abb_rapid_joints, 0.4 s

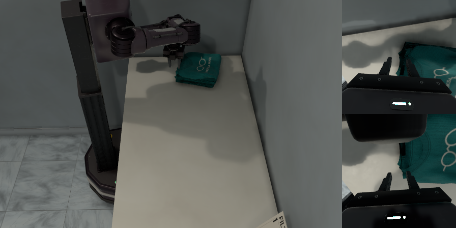R joints 83 -7 -114 85 -64 -8 118, 368 106 105, 4 5 -100, 90 -44 2, 41. L joints -4 9 -13 108 25 -103 -127, 423 215 105, 2 3 -100, 90 -44 1, 40. Torso joints 800. Base. Camera -15 -1419 1402, 16 66 -73, 97 -24 -1
T_ROB_R: MoveAbsJ [82.7,-7.0,-113.8,84.7,-63.7,-7.9,117.7], vmax, fine, tool0;
T_ROB_R: g_MoveTo 40.5;
T_ROB_L: MoveAbsJ [-3.7,8.6,-12.8,108.5,25.1,-103.0,-127.3], vmax, fine, tool0;
T_ROB_L: g_MoveTo 40.3;
Set_torso [799.6];
Set_base [0.0,0.0,0.0];

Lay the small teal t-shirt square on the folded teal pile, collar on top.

T_ROB_R: MoveAbsJ [86.4,-5.6,-112.3,87.3,-65.9,-6.2,118.7], vmax, fine, tool0;
T_ROB_L: MoveAbsJ [-0.9,8.3,-12.6,110.1,24.5,-106.4,-126.8], vmax, fine, tool0;
